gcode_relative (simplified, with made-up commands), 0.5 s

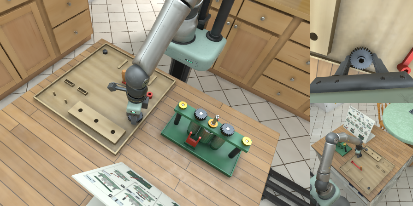R 559 89 20, 0 0 -100, -90 -43 0, 55. Base. Camera 924 331 718, -54 -25 -81, -54 84 10

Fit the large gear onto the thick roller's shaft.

G91 G1 X-7.6 Y28.8 Z52.2 A0.0 B0.0 C-0.2 S45.0
